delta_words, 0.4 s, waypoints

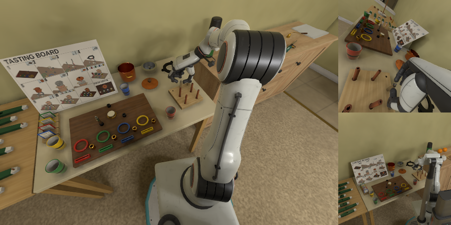R 68 556 612, -4 100 0, -100 -4 6, 11, tips 24 43 155, 25 90 157, 9 61 106, -14 57 94, -30 55 84. Base. Camera 614, 0 82 57, 100 0 0

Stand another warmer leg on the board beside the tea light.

R down 18 tipaway 0 close 1t500500500i500500500m499500500l500500500 B500500500
